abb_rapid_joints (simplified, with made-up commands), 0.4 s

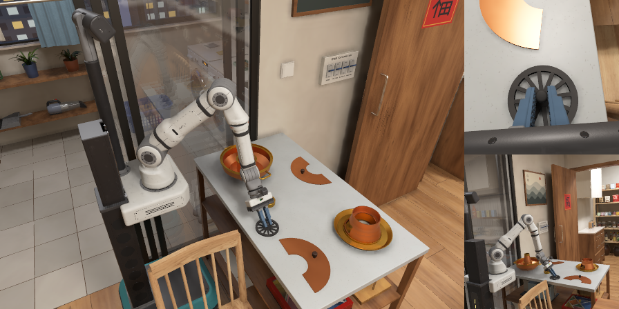R joints 34 44 126 -115 32 -15, 406 -364 27, 4 -61 -80, -100 -6 0, 15. Torso joints 578. Base. Camera -158 -1188 1059, 37 74 -56, 89 -46 -2
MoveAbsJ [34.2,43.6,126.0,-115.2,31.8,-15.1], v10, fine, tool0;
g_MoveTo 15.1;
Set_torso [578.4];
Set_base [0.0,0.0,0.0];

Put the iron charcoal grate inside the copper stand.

MoveAbsJ [34.2,41.3,126.6,-112.7,31.2,-18.0], v30, fine, tool0;
g_MoveTo 0.0;
Set_base [-0.2,0.0,0.0];
